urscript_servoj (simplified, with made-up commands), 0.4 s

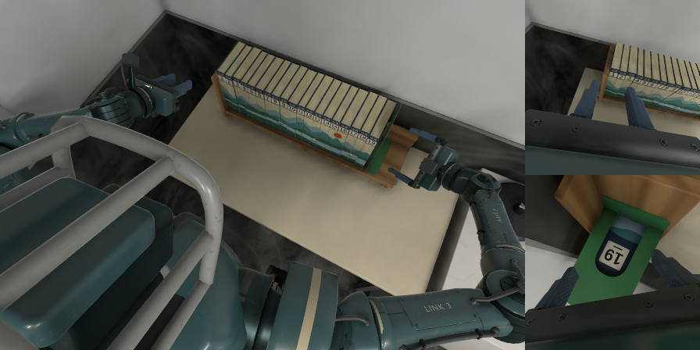R joints 75 69 -107 67 -3 51 28, 541 -390 913, 51 74 -44, -77 17 -62, 110. L joints 69 65 -64 139 37 -73 -115, 478 200 1097, 85 -14 -51, -17 -99 -1, 39. Torso joints 417. Base. Camera 79 -181 1695, 34 17 -92, 30 -95 -7
right: servoj([1.3138, 1.1985, -1.8665, 1.1710, -0.0489, 0.8841, 0.4833])
right: rq_move(0)
left: servoj([1.1993, 1.1363, -1.1154, 2.4215, 0.6374, -1.2671, -2.0116])
left: rq_move(165)
set_torso([0.417])
set_base([0.000, 0.000, 0.0000])

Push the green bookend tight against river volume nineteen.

right: servoj([1.2860, 1.1001, -1.9026, 1.0956, 0.0353, 0.8606, 0.4205])
left: servoj([1.2003, 1.1366, -1.1146, 2.4221, 0.6389, -1.2682, -2.0118])
set_base([0.000, 0.000, -0.0001])
